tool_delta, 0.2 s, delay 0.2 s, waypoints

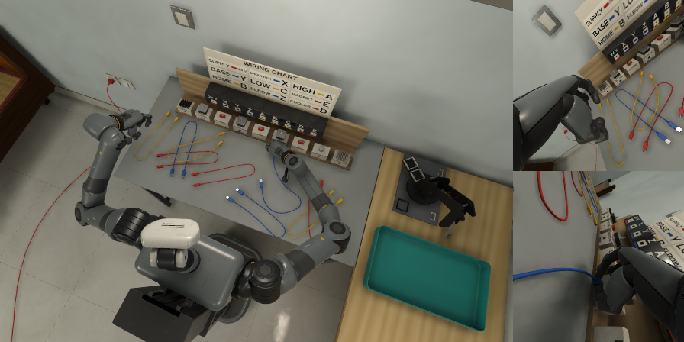R 90 1278 571, 12 84 54, -84 -20 51, 3, tips 16 32 107, 25 57 109, 6 45 63, -14 43 57. L -453 1023 538, 0 100 0, -41 0 -91, 16, tips 18 -24 107, 26 -69 108, 6 -44 75, -13 -40 67. Base. Camera 2108, 0 94 34, 100 0 0

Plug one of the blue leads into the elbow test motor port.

R490502505499498500498t502507497i499492495m500500500r500500500 L500500500t500500500i500501500m500500500r500500500 B500500500
